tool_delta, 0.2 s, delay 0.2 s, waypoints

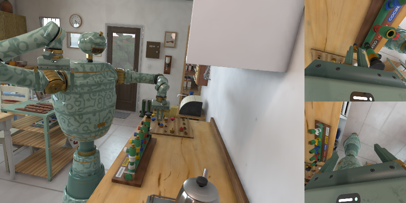R -382 177 759, 0 100 0, -90 0 -43, 110. L 81 421 1153, 1 100 1, -100 1 2, 13. Base. Camera 619, 2 26 97, 100 -8 0

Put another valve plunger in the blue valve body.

R500500500500500500500 L580552474500500472487 B500500500
